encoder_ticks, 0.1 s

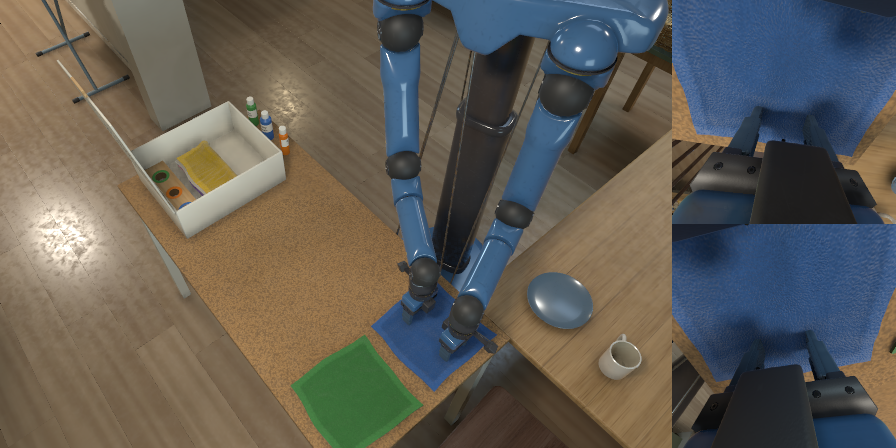R joints -42 23 63 0 -85 -33, 444 110 16, 0 0 -100, 97 -26 1, 60. L joints 5 7 84 0 -92 -110, 480 249 16, 0 0 -100, -97 26 0, 60. Torso joints 738. Base. Camera 1135 351 1408, -47 -36 -81, -58 82 -2
1571,2307,2760,2045,1078,1671,60,2103,2131,3008,2049,1006,800,60,738,0,0,2048

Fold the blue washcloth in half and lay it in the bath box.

1571,2309,2753,2045,1083,1671,57,2103,2132,3005,2049,1009,799,57,737,0,0,2048
